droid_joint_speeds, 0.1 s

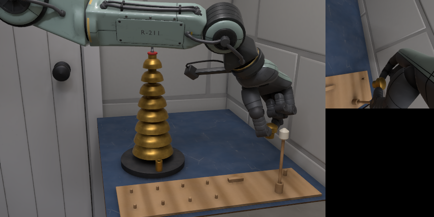R joints 17 39 49 24 -51 -71, 814 -168 121, 22 -30 -93, 80 60 0, 11, tips 23 35 128, 24 76 131, 8 54 76, -14 52 68. Torso joints 831. Base. Camera 411 -748 400, 26 91 -32, 96 -27 0

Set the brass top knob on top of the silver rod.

[0.00, 0.00, 0.03, -0.01, -0.03, 0.02, 1.00, 0.000, 0.000, 0.000, 0.000, 0.000, 0.000, 0.000, 0.000, 0.000, 0.000, 0.000, 0.000, -0.011, 0.000, 0.000, 0.00]
